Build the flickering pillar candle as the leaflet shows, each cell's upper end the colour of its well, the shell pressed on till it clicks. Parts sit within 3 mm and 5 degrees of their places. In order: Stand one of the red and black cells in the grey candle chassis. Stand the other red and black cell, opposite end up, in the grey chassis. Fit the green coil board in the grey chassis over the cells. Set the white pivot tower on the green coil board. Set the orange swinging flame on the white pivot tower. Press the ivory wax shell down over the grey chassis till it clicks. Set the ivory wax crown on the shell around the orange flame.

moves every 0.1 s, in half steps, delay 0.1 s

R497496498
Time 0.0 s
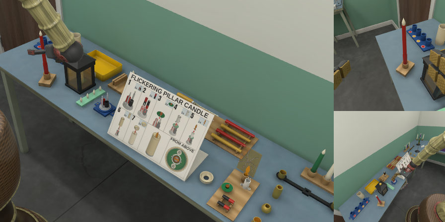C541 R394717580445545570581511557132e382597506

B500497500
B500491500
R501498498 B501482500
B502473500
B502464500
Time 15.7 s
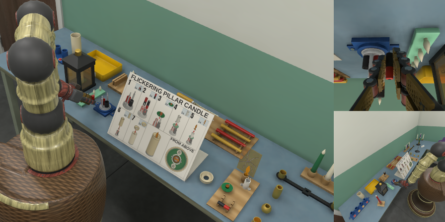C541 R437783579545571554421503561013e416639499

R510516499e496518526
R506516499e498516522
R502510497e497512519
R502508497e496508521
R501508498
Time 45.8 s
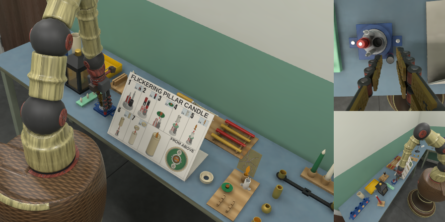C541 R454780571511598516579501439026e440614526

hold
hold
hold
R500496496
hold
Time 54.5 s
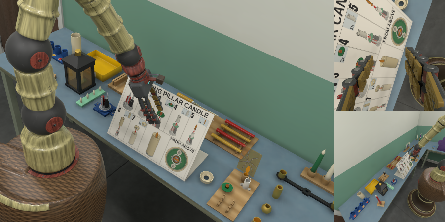C541 R518735503540592498464514408059e444585468

R588534432501532498500
R588536435501532498500
R589540438502534501500
R588546442502534501500
R590550448503536502500
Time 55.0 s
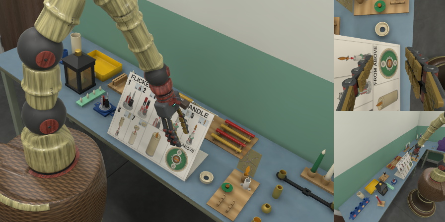C541 R542746486536593489438515423059e466593472

R588552454505536503500
R587554460504536505500
R586558464506538506500
R584562472506538509500
R582564478505536510500
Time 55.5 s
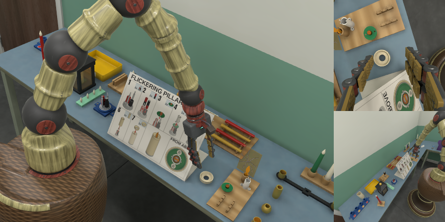C541 R563760477526595483417514446059e493607473

R578566488505536510500
R574566495505536510500
R564562500504532512500
R554556504504528512500
R540542504504522509500
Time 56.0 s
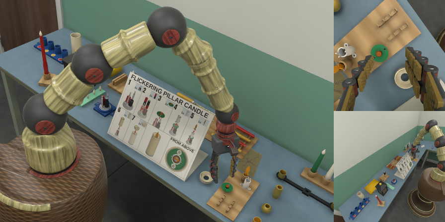C541 R584779475507598482402503479059e515629474

R526528504504514505500
R512512503503508502500
hold
hold
hold
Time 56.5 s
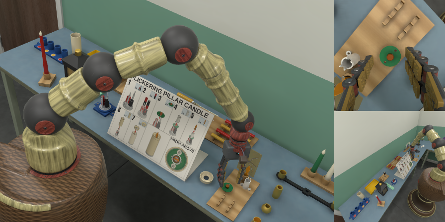C541 R588783476502599483401500486059e519635473

hold
hold
R496496500
hold
R496496500
hold
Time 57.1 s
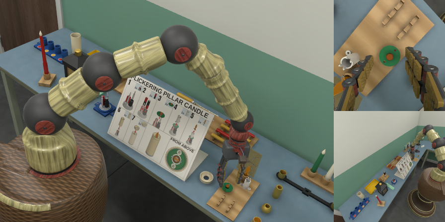C541 R588783476502599483401500486059e519635473

hold
R498508499
R498518499500498500500
R497520498
R498512499
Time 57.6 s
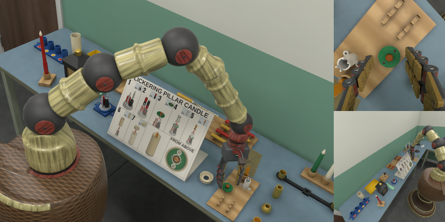C541 R588787476502599483401499485059e521637474

R498512499
R498516499
R497514498
R498506499
hold
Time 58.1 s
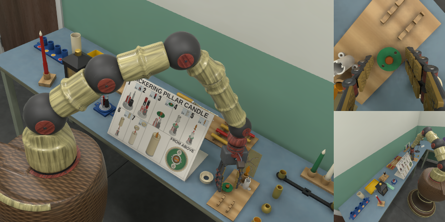C541 R588791476502599483401500485059e522640474

hold
R497496501498500499482
hold
R498496499500500500500
hold
R497496498
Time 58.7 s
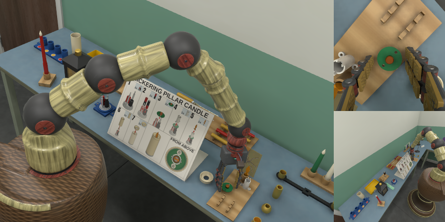C541 R588791476502598483401500485059e522640474

hold
hold
hold
hold
hold
R494468498501504498500
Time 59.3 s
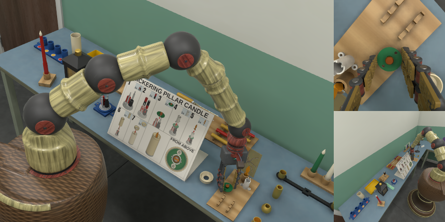C541 R588791476502598483401500485044e522640474

R488438500502508494500
R477410502500516488500
R465400504501526484500
R461396506502530482500
R459400505505532482500
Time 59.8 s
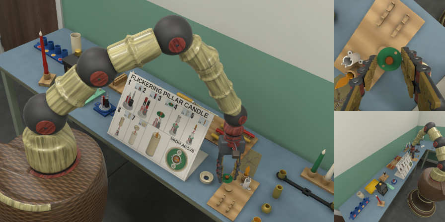C541 R583772477510598483401510500044e508620473

R459406505505532482500
R459408505506532483500
R459408505507532481500
R459410505507532481500
R456412506507532481500
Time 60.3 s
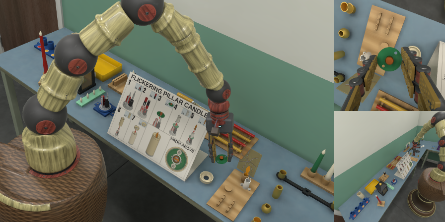C541 R571745479525595483410529532044e486601471

R457414508509532482500
R454420509511532483500
R450426511512532484500
R445434515514532485500
R442438520516532486500
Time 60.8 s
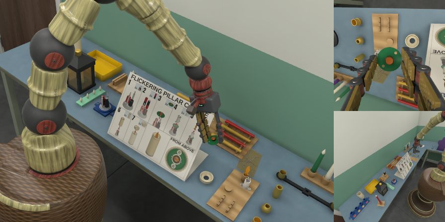C541 R558725482536592484430538560044e462589467

R437446524517532487500
R434450527521530489500
R430458529521530492500
R428464532520532494500
R425470536522532495500
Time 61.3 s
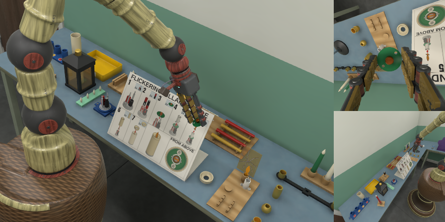C541 R543714489541590489452532582044e440584461

R423476539524530496500
R418482540524530499500
R416488544524530499500
R414492547525528502500e457496471
R413498549526528504500e466498471
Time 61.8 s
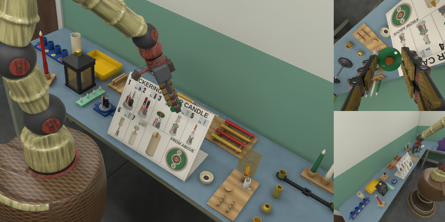C541 R519709501543590496482513597044e424583452

R411502551526528504500e473500471
R409508551526528507500
R408512553527528510500
R407516555526528512500
R407520557526528512500
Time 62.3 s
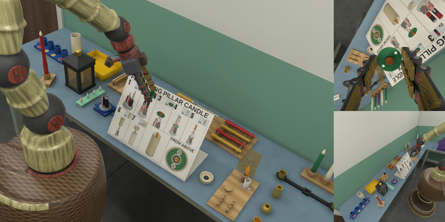C541 R498711513540592505506492600044e419584444

R411522560526528512500
R414526557525528513500
R419528558524528515500
R424530556523528517500
R429534557520528517500
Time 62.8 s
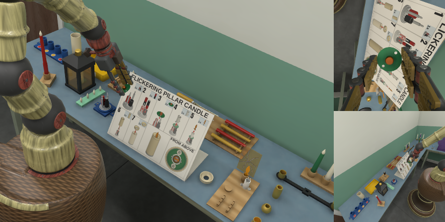C541 R475718529535593515533473590044e423586445

R433538557519530519500e520502555
R440540557518530521500e517504563
R448544557516530520500e516508569
R453548556514530518500e513510577
R460550555513532520500e513514581
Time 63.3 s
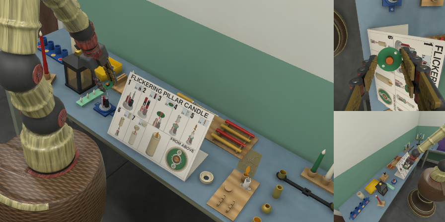C541 R459729544525595520562468572044e427588462

R465552556512532522500
R473556554511532521500
R480558554508530521500
R488562554505530522500
R495566553503532521500
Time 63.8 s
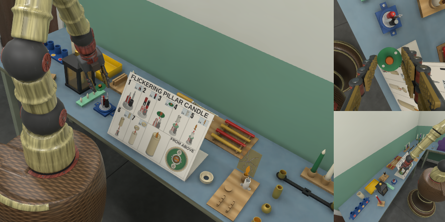C541 R451744559514597522585477548044e431594485

R503570552501532522500
R510570549501532522500
R514566545500530519500
R516560538499524516500
R515546528499518513500
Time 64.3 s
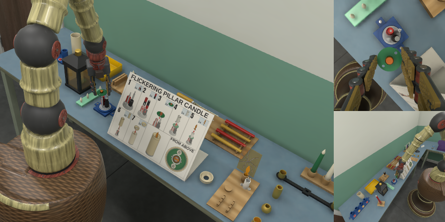C541 R453764573501598518598496520044e439606508

R511530516499512509500
R507514507500506504500
hold
hold
hold
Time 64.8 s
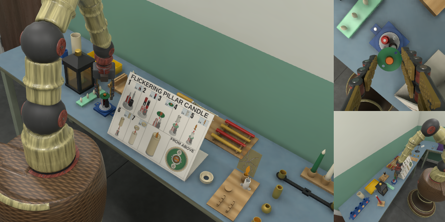C541 R454768576498598517599500514044e442610512

hold
hold
hold
R504496498
hold
hold
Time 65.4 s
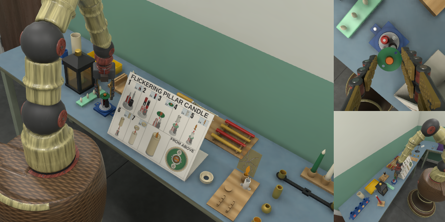C541 R454768576498598517599500514044e442610513

hold
R498500511
R497502524500502500500
R496504528
R496504521
R499502513
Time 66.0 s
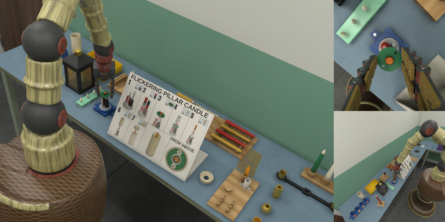C541 R453770581498599517599500513044e442612517

R501502506
R500506500
R501512498
R501514498
R501514498
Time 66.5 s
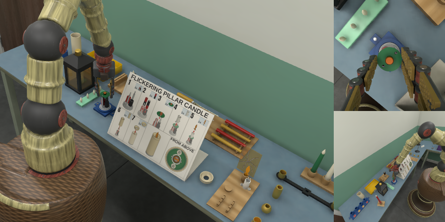C541 R453772582498599517599500513044e442614519

R499510497
R500506496
hold
hold
R501498498
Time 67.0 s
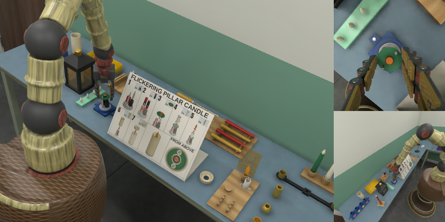C541 R453775582498599517599500513044e442615520

hold
R501498498500500500512
hold
hold
hold
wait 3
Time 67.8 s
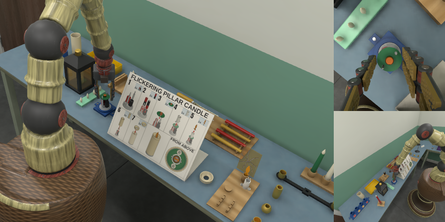C541 R453775582498599517599500513055e442615520

hold
R502492497
R502472494
R501446487502500501478
R502420475505500503500
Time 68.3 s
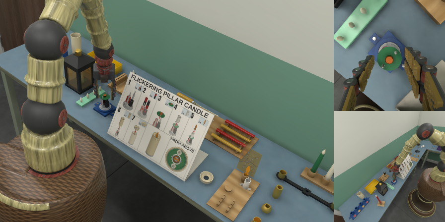C541 R453772582498599517599500513056e442612516

R502406459508500505500
R500406443515500507500
R498416432520500510500e490448392
R504432427521502511500e492456396
R516446425521502508500
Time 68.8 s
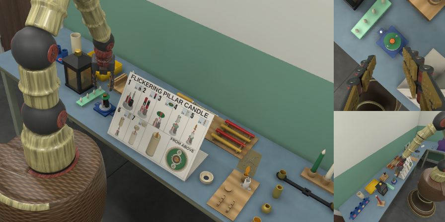C541 R453749569492595530599504513042e438597488

R537462419517502503500e490486406
R556472415512502500500
R571484417506502494500
R578492421503502492500
R581496424501502491500
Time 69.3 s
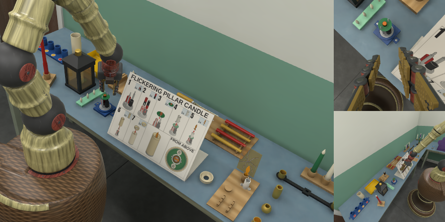C541 R466741548492590543599503512034e435595466

R583500425499504490500
R585502426500504488500
R588504428499504487500
R590504429496504488500
R589504431496504488500
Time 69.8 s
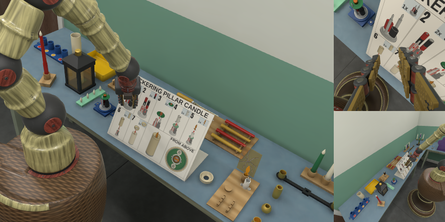C541 R490741527502590544599494509034e436597460

R589506431497504486500
R589508431497504486500
R590508432497504486500
R592510433494504487500
R591510434494504487500
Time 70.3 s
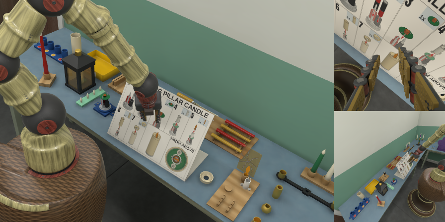C541 R511743511512589544598484506034e443600459

R592512437496504488500
R592514437497504489500
R592514440496504491500
R593516443498502492500
R595518446500502493500
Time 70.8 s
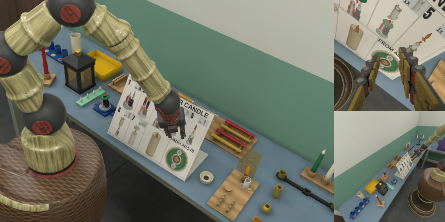C541 R536747495521589541597476504034e457606457

R596520449
R596522452499502497500
R596526456501502498500
R597528459503502499500
R596530464503500502500
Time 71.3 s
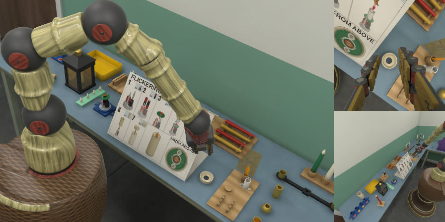C541 R564754482522587543597474503034e479616453

R597534469504498505500
R596538475505498510500
R593542483507498511500
R589542490508498514500
R583542496509498515500
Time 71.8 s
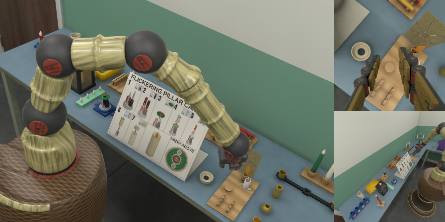C541 R588764476513587548598483504034e505634448

R574540502509496515500
R567540507508496517500
R553532510508498514500
R535524508507498511500
R517510503
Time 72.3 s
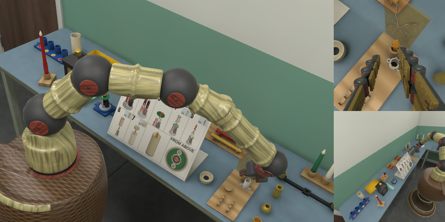C541 R607775477496583555600500507034e523657446

Re498546499
R497496501
Re494534501
R498498499500500500500
hold
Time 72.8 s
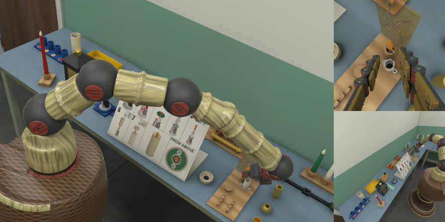C541 R608776478496583556600500507034e523660446

hold
R496500500
R497504501499500502500
R497508501
R498510499
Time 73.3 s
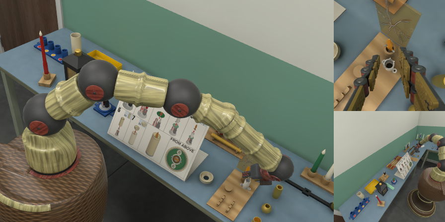C541 R608777478495583555600501507034e524661446

R498518499
R498526499
R497528501
R498524499
R498514499
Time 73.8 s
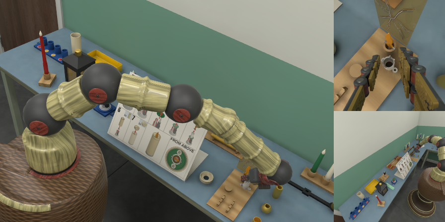C541 R608784478495583555600501507034e525666446

R497508498
hold
hold
R498496499500500500483
Re494524501
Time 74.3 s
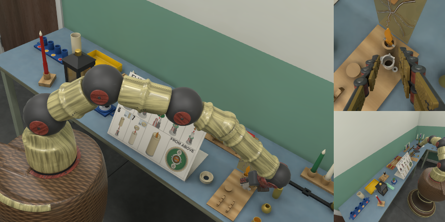C541 R608786478495583555600501507034e526667446

hold
Re496518500
R496496500
hold
hold
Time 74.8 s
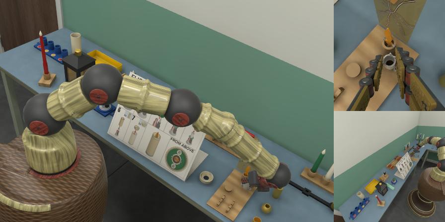C541 R608786478495583555600501507022e525669446

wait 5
R496494500
R493494500
hold
hold
hold
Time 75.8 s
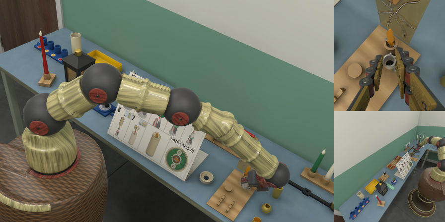C541 R607786478495583555600501507022e524668446

hold
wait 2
R497484498501498498500
R492472495500496496500
R477462488498490492500
R459460479499484487500
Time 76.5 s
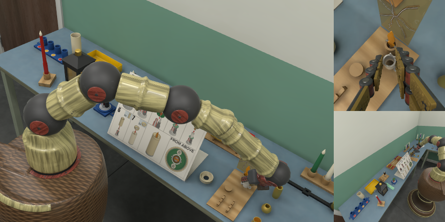C541 R606782477496584555599498511022e522663446

R447454471498476480500
R439450466498472477500
R435448464495470478500
R437450465495470478500
R436450467495468478500
